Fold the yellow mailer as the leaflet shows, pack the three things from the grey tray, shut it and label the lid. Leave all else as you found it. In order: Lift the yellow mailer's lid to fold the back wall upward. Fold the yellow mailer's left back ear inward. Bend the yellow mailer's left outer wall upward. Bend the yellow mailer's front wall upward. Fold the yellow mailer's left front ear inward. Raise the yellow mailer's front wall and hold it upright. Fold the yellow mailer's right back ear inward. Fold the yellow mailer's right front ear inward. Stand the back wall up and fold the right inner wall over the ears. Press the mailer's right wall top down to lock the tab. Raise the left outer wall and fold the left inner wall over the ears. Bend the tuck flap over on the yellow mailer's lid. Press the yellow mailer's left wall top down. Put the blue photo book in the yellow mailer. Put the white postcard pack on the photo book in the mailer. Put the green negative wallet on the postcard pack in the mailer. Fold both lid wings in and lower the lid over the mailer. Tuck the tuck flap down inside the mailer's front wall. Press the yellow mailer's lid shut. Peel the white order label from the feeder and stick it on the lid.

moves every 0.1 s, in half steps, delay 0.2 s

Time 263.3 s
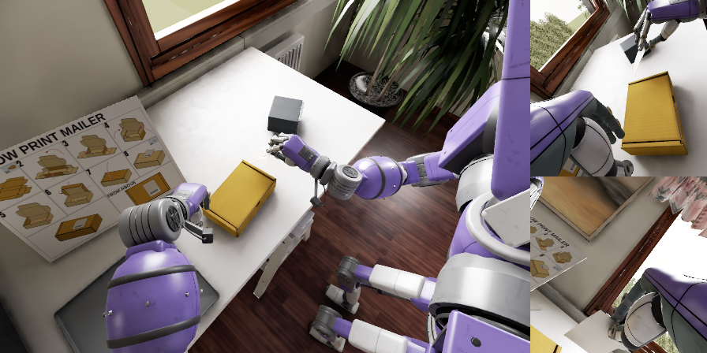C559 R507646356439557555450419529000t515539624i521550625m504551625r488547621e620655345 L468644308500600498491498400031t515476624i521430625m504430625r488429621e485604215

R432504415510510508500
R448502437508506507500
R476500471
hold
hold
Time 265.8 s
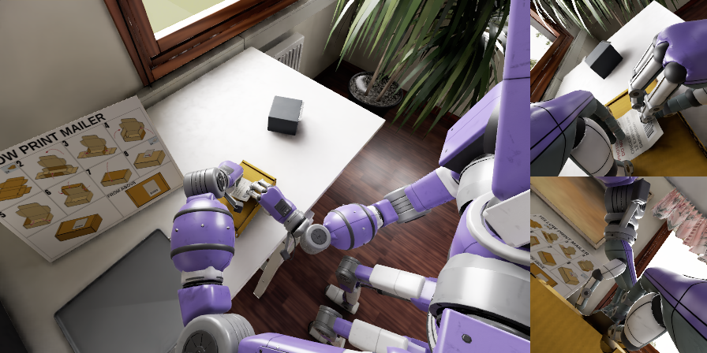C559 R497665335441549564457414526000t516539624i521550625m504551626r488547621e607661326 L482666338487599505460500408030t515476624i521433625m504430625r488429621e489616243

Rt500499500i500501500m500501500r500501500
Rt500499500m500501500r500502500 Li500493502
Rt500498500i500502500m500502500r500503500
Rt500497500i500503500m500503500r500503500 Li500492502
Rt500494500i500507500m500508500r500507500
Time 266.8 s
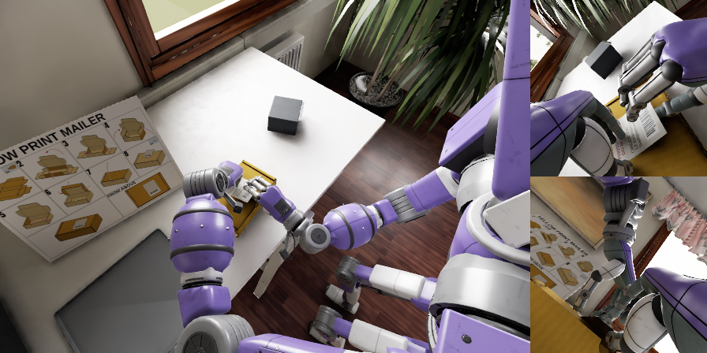C559 R497664335441548564457413526025t516528623i521569625m504567625r488567622e607661326 L482666338487599506460500408030t515476625i521432625m504430625r488429621e489616242

Rt499480500 Li500490502
Rt499479501
R506514496t499478501 Li500489502
R513512492t500478501
R524508487t500477501e520500505
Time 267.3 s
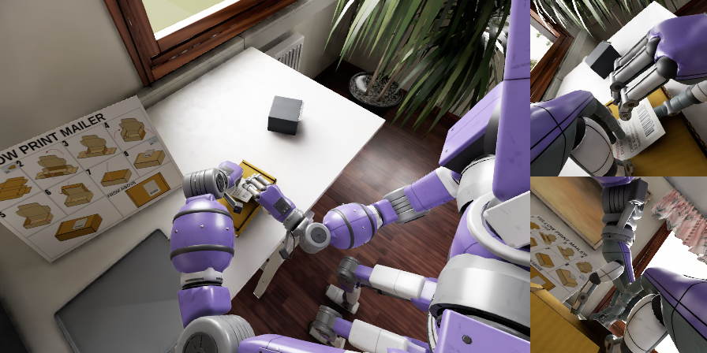C559 R497663335441549564457413526030t515525623i521570625m504570625r488570622e607661325 L482666338487599506460500408030t515476625i521432625m504430625r488429621e489616242

R541502487t499477500 Li500488502
R553492493t498477500
R556476521t496479499
R556460551 Li499493501
R549452572t496492499 Li499496501
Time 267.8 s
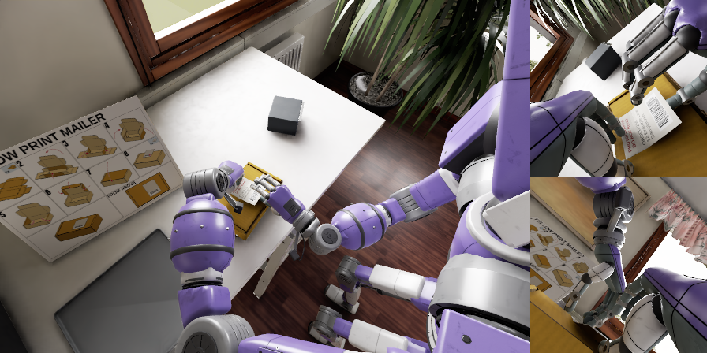C559 R506660335441549564457414526045t517509625i521570625m504570625r488570622e615661328 L482666338488599506460501408034t515476625i522425626m504430625r488429621e489616242

R546448575t499509501e550474564 Li499497501
R544448574t501519501 Li499497501
R542450569t502519500 Li499498501
R525470543t501513500 Li500499500
R509490516
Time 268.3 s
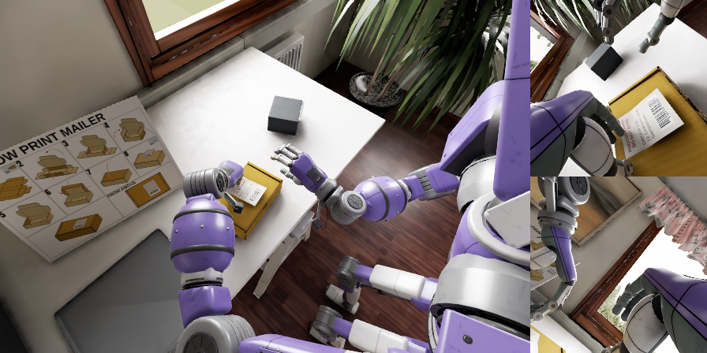C559 R519646354441549564457414526037t515518625i521570625m504570625r488570622e629654343 L482666338488599506460501408033t515476625i521427626m504430625r488429621e489616242

Li500499500
R497502501500500500500 Li499500500
Li499501500
R497500501 L498514495i499502500
L505500493495496502500i499503500
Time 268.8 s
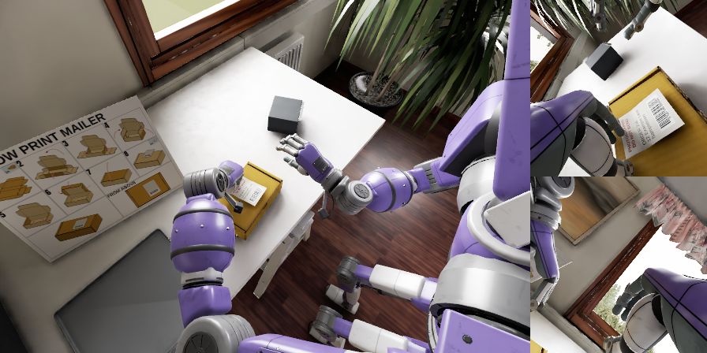C559 R520645356440549564457414526031t515524625i521570625m504570625r488570622e630653345 L482666338488599506460501408033t515476625i521427626m504430625r488429621e489616242

L516486491495494502500
L534486482i500504500
L543496475i501501500
L531516479
L514522490
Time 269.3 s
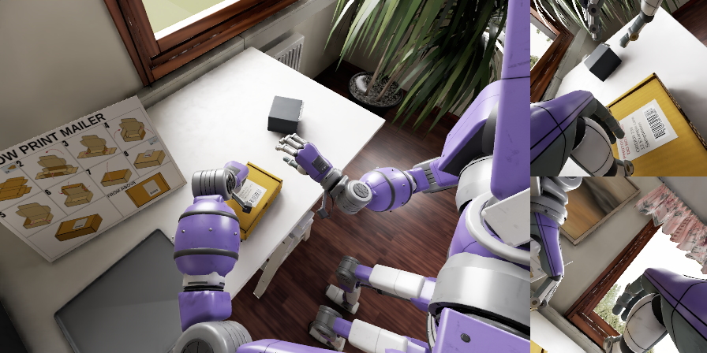C559 R520645356441549564457414526031t515524625i521570625m504570625r488570622e630653345 L488664335486599504462498407031t515476625i520430626m504430625r488429621e488616238

L513504492
L522484484
L535484478
L540498476
L529518483
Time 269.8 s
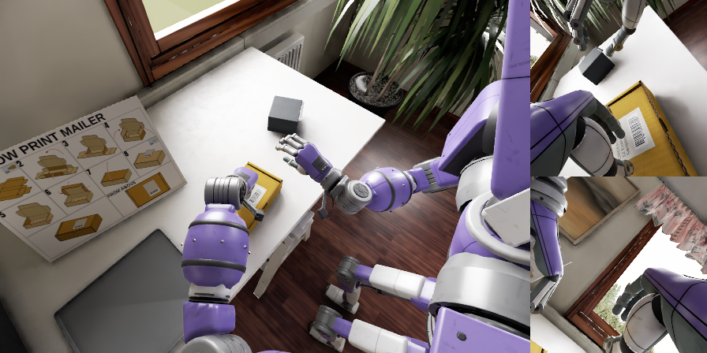C559 R520645356441549564457414526031t515524625i521570625m504570625r488570622e630653345 L494664331486599504462498407031t515476625i521430626m504430625r488429621e488617234

L511528493
L503520499
L499512497
L499512497
hold
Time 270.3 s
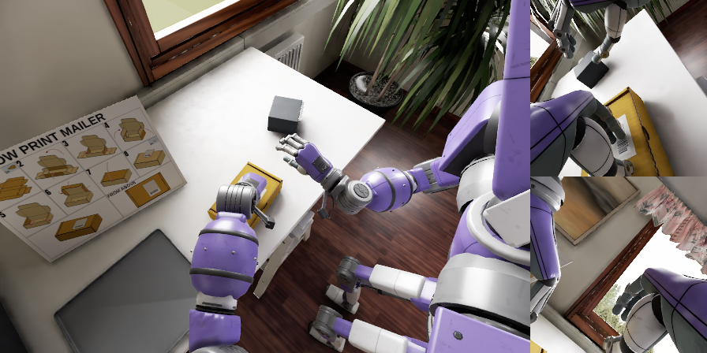C559 R520645356441549564457414526031t515524625i521570625m504570625r488570622e630653345 L498666329487599505462499407031t515476625i521431625m504430625r488429621e489619232

Li500498501
hold
Li500497501
hold
L499508497i501496501
L497486497e492484499
L493460491
L478442467i500499500
L460440438i500502499
L452446424
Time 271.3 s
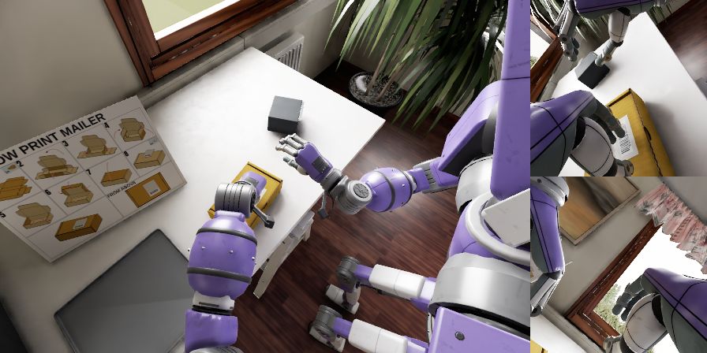C559 R520645356441549564457414526031t515524625i521570625m504570625r488570622e630653345 L497661327487599504462498407032t515476625i521428626m504430625r488429621e487614229

L447448420
L449450421
L451452426
L471470454
hold
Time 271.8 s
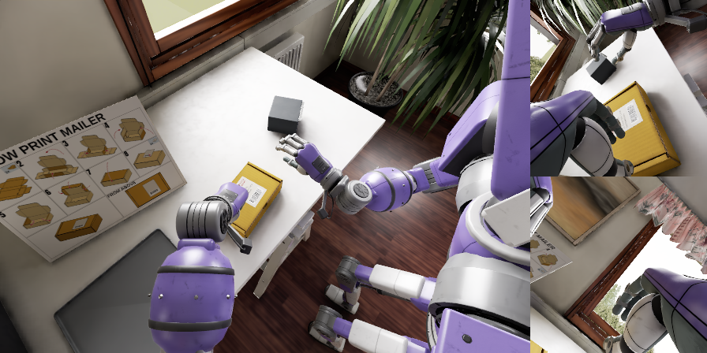C559 R520645356440549564457414526031t515524625i521570625m504570625r488570622e630653345 L484647308486599504462498407031t515476625i521430625m504430625r488429621e487606210

hold
hold
L500500500
hold
hold
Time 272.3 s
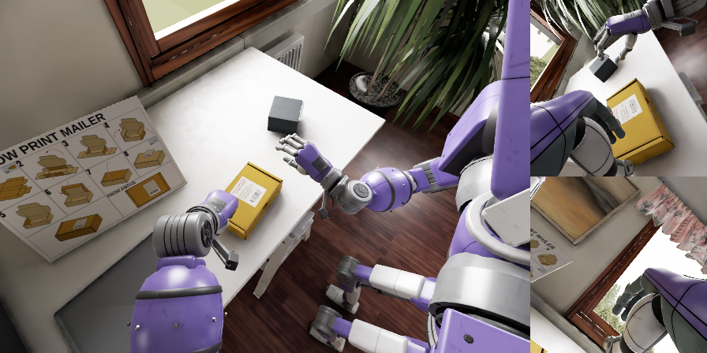C559 R520645356441549564457414526031t515524625i521570625m504570625r488570622e630653345 L482644304486599504462498407031t515476625i521430625m504430625r488429621e488605208

hold
hold
hold
hold
hold
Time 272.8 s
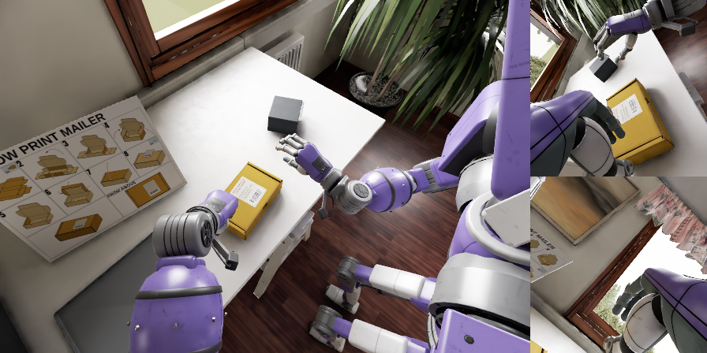C559 R520645356441549564457414526031t515524625i521570625m504570625r488570622e630653345 L482644303486599503462498407031t515476625i521430625m504430625r488429621e488605208

hold
hold
hold
hold
hold
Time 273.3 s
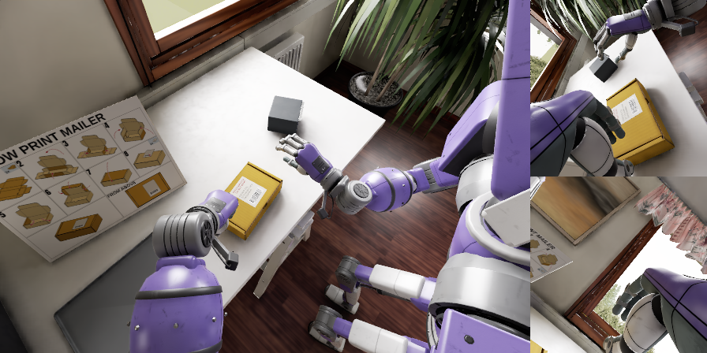C559 R520645356441549564457414526031t515524625i521570625m504570625r488570622e630653345 L482644303486599503462498407031t515476625i521430625m504430625r488429621e487605208

done
